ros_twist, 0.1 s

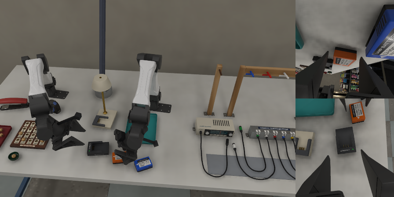R 416 45 98, -17 55 -82, 96 29 0, 75. L 425 238 20, 17 -55 -82, 95 30 0, 75. Camera 1117 453 975, -75 -13 -65, -18 98 1

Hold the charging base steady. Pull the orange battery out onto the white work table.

right_twist: {linear: {x: 0.000, y: 0.000, z: 0.000}, angular: {x: 0.00, y: 0.00, z: 0.00}}
right_gripper: {position: 0.075}
left_twist: {linear: {x: 0.002, y: 0.061, z: 0.171}, angular: {x: -0.05, y: -0.06, z: 0.01}}
left_gripper: {position: 0.075}
